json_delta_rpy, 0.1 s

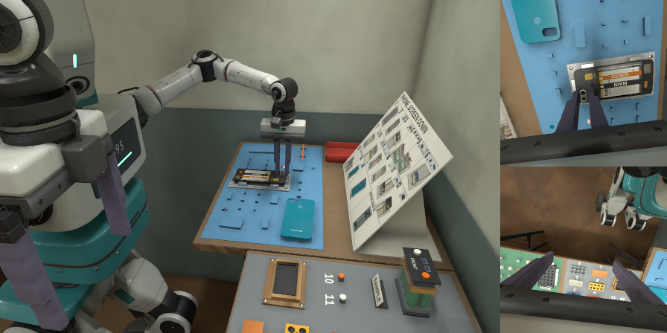R 292 -330 285, 0 0 -100, 0 100 0, 128. L 475 339 34, 0 0 -100, -100 3 0, 18. Base. Camera 522 -582 568, -14 86 -49, 99 14 -3

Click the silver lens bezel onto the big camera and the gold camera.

{}
